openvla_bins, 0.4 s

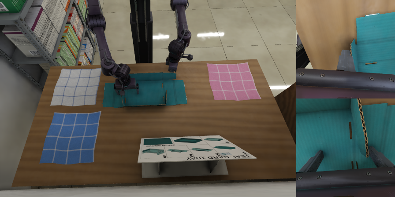R -125 -37 992, 2 47 88, -100 4 0, 110. L 152 -169 1022, 2 47 88, -19 87 -46, 0. Base. Camera 871, -2 -47 -88

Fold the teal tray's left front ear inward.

128 128 128 128 128 128 255 129 141 120 129 148 166 0 128 128 128
